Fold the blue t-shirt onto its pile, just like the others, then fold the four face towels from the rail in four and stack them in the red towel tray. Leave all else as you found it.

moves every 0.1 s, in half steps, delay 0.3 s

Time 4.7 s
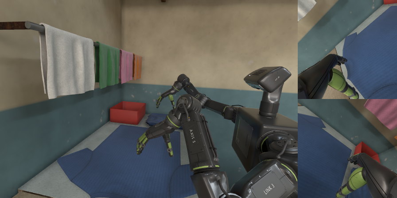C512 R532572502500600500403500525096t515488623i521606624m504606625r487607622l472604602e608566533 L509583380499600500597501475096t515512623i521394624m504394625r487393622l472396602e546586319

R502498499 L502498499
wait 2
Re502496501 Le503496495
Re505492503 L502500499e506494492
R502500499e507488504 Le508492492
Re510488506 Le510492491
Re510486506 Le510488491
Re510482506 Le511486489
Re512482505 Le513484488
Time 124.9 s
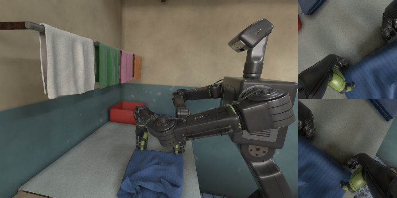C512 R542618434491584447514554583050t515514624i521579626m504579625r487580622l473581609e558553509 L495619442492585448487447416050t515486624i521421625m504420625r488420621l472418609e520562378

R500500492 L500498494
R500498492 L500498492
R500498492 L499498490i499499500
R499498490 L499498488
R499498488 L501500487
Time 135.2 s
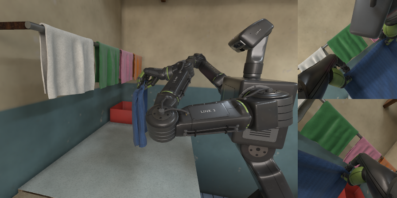C512 R492526479438576519427435522002t522535625i522554627m509551627r487548622l473549609e588491523 L492526431437576519572565478003t513466624i520449626m509448627r487451622l472451609e511543356

R477488498500490508500 L505488497502490506500e497464503
R487492499500494506500 L503492495e499476498
L503496495500498500500e499490498
hold
hold
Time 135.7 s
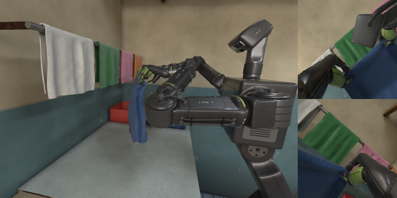C512 R484523479431571512430430512002t522535625i522554627m509551627r488548622l473549609e588494525 L492522431430570513569571488003t513466624i520449626m509448627r487451622l472451609e510535360

hold
hold
hold
hold
hold
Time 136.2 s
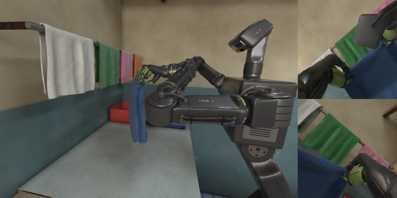C512 R484522479430571512430429512002t522535625i522554627m509551627r488548622l473549609e588494525 L492522431430571512570571488003t513466624i520449626m509448627r487451622l472451609e510534360

hold
hold
hold
hold
hold
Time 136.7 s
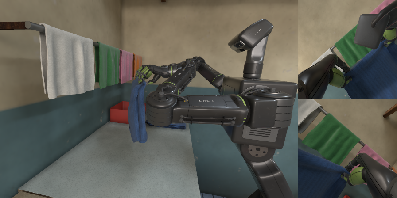C512 R484522479430571512430429512002t522535625i522554627m509551627r488548622l473549609e588494525 L492522431430571512570571488003t513466624i520449626m509448627r487451622l472451609e510534360

hold
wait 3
B500496495
B501488483
B502477467
B503467452
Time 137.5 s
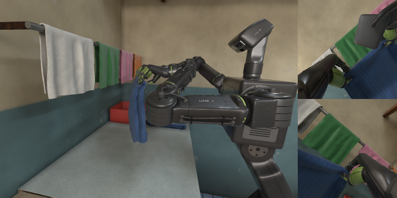C512 R484522479430571512430429512002t522535625i522554627m509551627r488548622l473549609e589494526 L492522431430571512570571488003t513466624i520449626m509448627r487451622l472451609e510534361

B503459441
L507498511 B503453434
B503451430
Lr501506497 B503451430
B502454435
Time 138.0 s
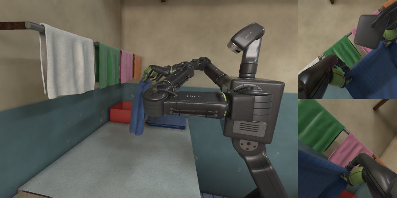C512 R501523515433571524433429523002t522535625i522554627m509552627r488548622l473549609e616495546 L501523467433571523567571477003t513466624i520449626m509448627r487451622l472451609e508534400

B502460443
B502468454
Lr501504498 B502478468
B501489484
hold
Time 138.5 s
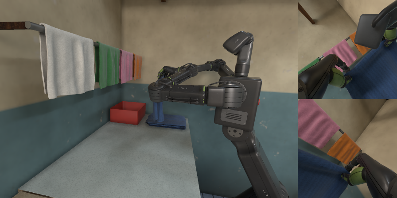C512 R538523563441570539441429539002t521535625i522554627m509552627r487548622l473549609e654494564 L527522516441571539559571462003t514466624i520448626m509448627r487453621l472451609e515534445

hold
hold
hold
hold
hold
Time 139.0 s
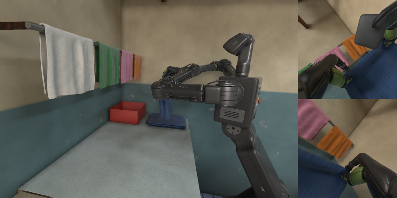C512 R544522569443571542442429540002t521535625i522554627m509552627r487548622l473549609e658494566 L530522522443571541558571460003t514466624i520448626m509448627r487453621l472451609e516535451

hold
hold
R498496494500500500500 L498498494500500500500
hold
hold
